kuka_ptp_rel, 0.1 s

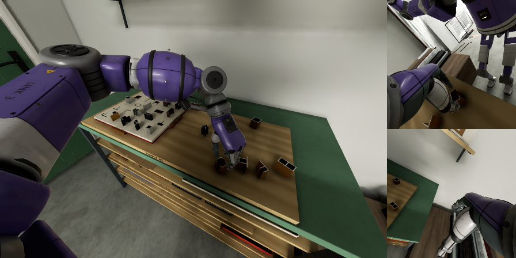R joints 170 75 -79 115 -84 115 -129, 369 -340 365, 0 0 -100, 97 -26 0, 96, tips 15 -12 123, 21 106 124, 4 106 125, -13 107 122. L joints 132 42 -104 101 132 -67 -73, 437 70 70, 0 0 -100, 51 86 0, 24, tips 15 -20 125, 15 -75 125, 6 -43 74, -10 -41 66. Torso joints 353. Base. Head 27 40. Camera 183 39 392, 68 35 -64, 45 -89 0

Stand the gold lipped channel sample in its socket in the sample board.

L: PTP_REL {A1 -0.59, A2 -0.04, A3 -0.08, A4 -0.08, A5 -0.41, A6 0.33, A7 -0.22}
